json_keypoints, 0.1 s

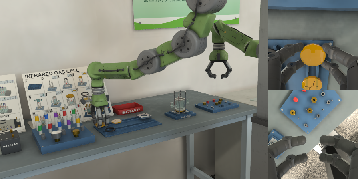R 421 -172 180, 0 0 -100, -70 -71 0, 22, tips 19 -19 131, 18 19 131, -18 19 131, -18 -19 131. L 547 447 23, 0 1 -100, 100 0 0, 32, tips 19 24 146, 18 -25 146, -18 -24 146, -18 23 146. Base. Camera -702 881 467, 87 -44 -21, -46 -89 -5
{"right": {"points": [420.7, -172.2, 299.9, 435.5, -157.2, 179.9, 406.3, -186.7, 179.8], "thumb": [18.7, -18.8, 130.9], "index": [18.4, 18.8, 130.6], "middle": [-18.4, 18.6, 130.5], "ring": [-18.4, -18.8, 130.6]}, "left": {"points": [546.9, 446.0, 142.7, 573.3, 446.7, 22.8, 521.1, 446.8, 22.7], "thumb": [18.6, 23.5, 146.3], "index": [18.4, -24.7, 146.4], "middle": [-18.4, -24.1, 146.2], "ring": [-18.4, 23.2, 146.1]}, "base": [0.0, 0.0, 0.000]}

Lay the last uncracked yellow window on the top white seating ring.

{"right": {"points": [420.6, -172.3, 299.9, 435.4, -157.3, 180.0, 406.2, -186.7, 179.9], "thumb": [18.4, -18.8, 131.3], "index": [18.4, 18.4, 131.1], "middle": [-18.4, 19.3, 131.1], "ring": [-18.4, -19.1, 130.7]}, "left": {"points": [546.9, 443.1, 154.0, 565.5, 443.8, 34.0, 528.9, 443.8, 34.0], "thumb": [18.1, 15.1, 143.5], "index": [18.4, -13.5, 143.3], "middle": [-18.4, -12.8, 143.0], "ring": [-18.4, 13.0, 142.9]}, "base": [-0.2, 0.0, 0.000]}
